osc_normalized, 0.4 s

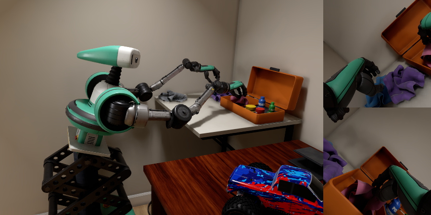R 878 -21 85, 69 -1 -72, 71 21 67, 3, tips 13 32 124, 22 49 125, 4 51 126, -12 47 122, -28 49 109. L 832 207 130, 53 -1 -85, -84 15 -52, 30, tips 15 -24 125, 21 -69 125, 4 -69 125, -12 -70 122, -28 -71 109. Base. Camera -102 -1298 498, 33 89 -31, 94 -35 1

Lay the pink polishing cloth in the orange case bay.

[0.047, 0.000, -0.048, -0.004, -0.017, 0.000, 1.00, 0.000, 0.000, 0.000, 0.000, 0.000, 0.000, 0.000, 0.000, 0.000, 0.000, 0.000, 0.000, 0.000, 0.000, 0.000, 0.000, 0.000, 0.000, 0.000, 0.000, 0.000, 0.36, 0.000, 0.000, 0.000, 0.000, 0.000, 0.000, 0.000, 0.000, 0.000, 0.000, 0.000, 0.000, 0.000, 0.000, 0.000, 0.000, 0.000, 0.000]
